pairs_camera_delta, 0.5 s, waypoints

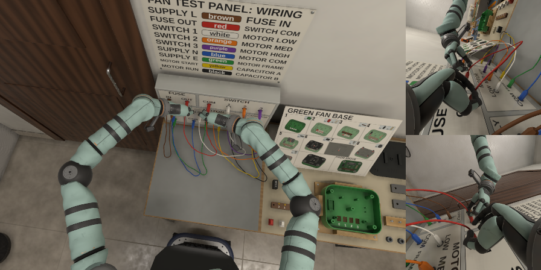R 14 -72 1004, -36 -25 90, -86 -29 -42, 6, tips 14 26 90, 15 53 92, 6 36 62. L -62 -94 1020, 22 -13 97, -97 -7 21, 0, tips 16 -34 89, 17 -41 89, 6 -38 53. Base. Camera 1146, 0 -36 -93

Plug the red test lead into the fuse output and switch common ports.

R: position x=+2 y=-4 z=+5 rotation rx=+0.2 ry=+0.1 rz=-0.4 grip=-1 thumb thumb_x=+0 thumb_y=+0 thumb_z=+0 index index_x=+0 index_y=+0 index_z=+0 middle middle_x=+0 middle_y=+0 middle_z=+1 | L: position x=+1 y=-6 z=+5 rotation rx=-0.3 ry=-0.3 rz=-0.3 thumb thumb_x=+2 thumb_y=-18 thumb_z=-11 index index_x=+4 index_y=+16 index_z=-12 middle middle_x=+0 middle_y=+1 middle_z=+1 | base forward=+0 left=+0 turn_left=+0.0
